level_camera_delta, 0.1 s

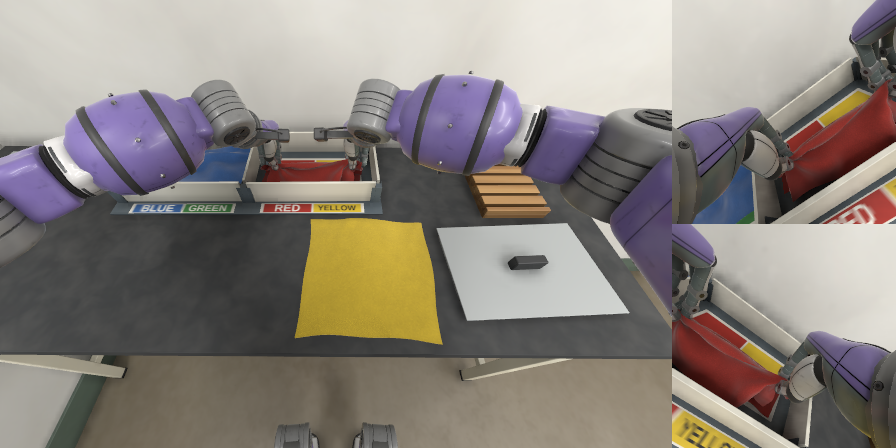R 37 401 461, 0 100 4, -4 -4 100, 0, tips 16 41 124, 21 52 126, 4 50 125, -13 47 122. L -141 401 461, 1 100 5, -5 5 -100, 0, tips 16 -40 123, 22 -52 126, 7 -52 125, -12 -47 122. Base. Head 0 54. Camera 471, 0 81 58, 100 0 0

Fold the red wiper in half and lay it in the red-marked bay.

R500512505500500500500t505534482i497476488m501491495r500500500 L500513505500500500500t503466482i497523489m498511494r500499500 B500500500
